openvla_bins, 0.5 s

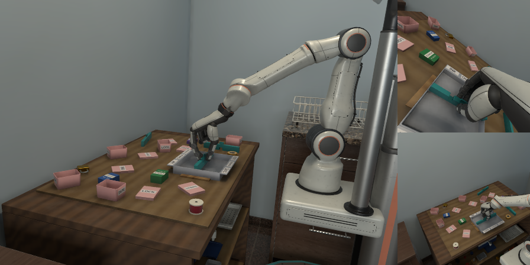R 21 94 1264, 0 97 25, -93 -9 36, 8, tips 21 50 177, 35 79 178, 10 81 178, -15 61 79, -32 59 72. Base. Camera 459, 4 -97 -25

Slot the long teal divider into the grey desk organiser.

130 135 130 133 124 142 0 128 128 128 128 128 128 128 128 128 128 128 128 128 128 128 128 128 128
